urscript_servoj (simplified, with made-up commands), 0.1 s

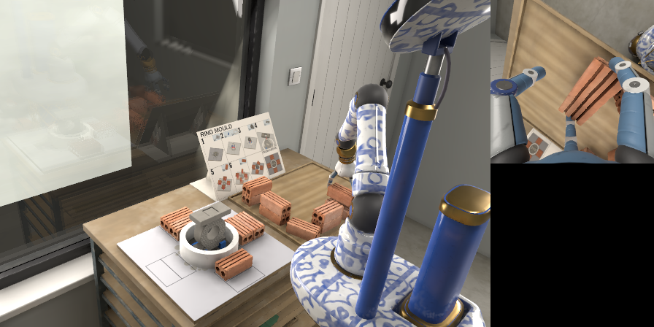R joints 48 40 0 101 -31 27 -111, 379 -437 119, -1 -35 -94, 1 94 -35, 117, tips 0 -54 147, 64 32 149, -66 33 149. Torso joints 588. Base. Camera -384 961 984, 62 -64 -46, -69 -72 7
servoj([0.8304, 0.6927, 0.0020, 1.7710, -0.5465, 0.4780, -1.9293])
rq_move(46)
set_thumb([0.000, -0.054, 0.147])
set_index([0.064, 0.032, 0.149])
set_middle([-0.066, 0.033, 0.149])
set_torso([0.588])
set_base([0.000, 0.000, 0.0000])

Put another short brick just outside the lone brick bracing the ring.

servoj([0.8418, 0.6623, 0.0190, 1.7737, -0.5346, 0.5082, -1.9465])
rq_move(73)
set_index([0.044, 0.028, 0.152])
set_middle([-0.045, 0.029, 0.153])
set_base([0.000, 0.000, 0.0001])
